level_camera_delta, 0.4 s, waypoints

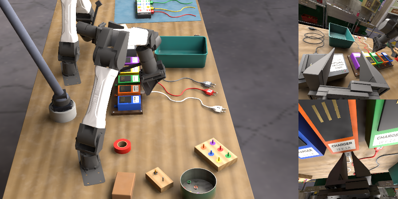R -33 1105 1631, 28 96 -1, -3 2 100, 17. L -159 1001 1965, 92 14 -36, -33 -15 -93, 75. Camera 1950, -1 57 82, 100 2 0

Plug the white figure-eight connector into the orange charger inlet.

R500497500500500500491
